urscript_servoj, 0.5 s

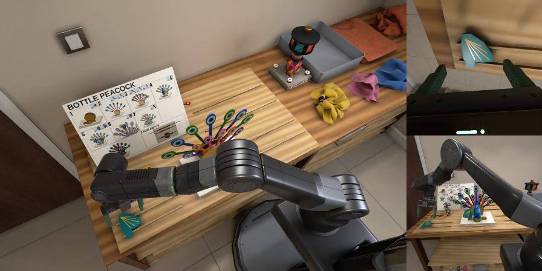R joints -63 63 38 20 79 52, 373 632 84, -29 17 -94, 8 -98 -20, 100. Torso joints 377. Base. Camera 62 513 944, 46 -27 -85, -48 -88 2
servoj([-1.0913, 1.0985, 0.6677, 0.3481, 1.3712, 0.9135])
rq_move(23)
set_torso([0.377])
set_base([0.000, 0.000, 0.0000])

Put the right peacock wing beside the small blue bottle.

servoj([-1.1164, 1.2293, 0.4621, 0.3057, 1.6155, 1.0636])
